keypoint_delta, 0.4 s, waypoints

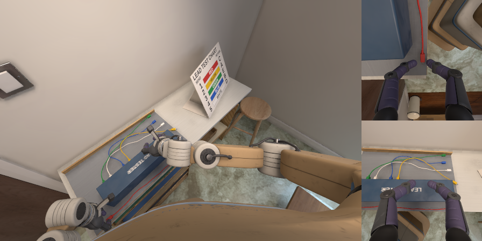R -122 542 286, -50 70 51, 71 0 70, 25, tips 0 -21 146, 0 20 146. L -292 683 30, 0 100 0, 72 0 -70, 19, tips 0 18 146, 0 -18 147. Base. Camera 738, 0 81 59, 100 0 0

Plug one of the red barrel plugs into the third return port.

R500500500497501497503501504t500500500i500501500 L504530500496500503504500498t500499500i500500500 B500500500
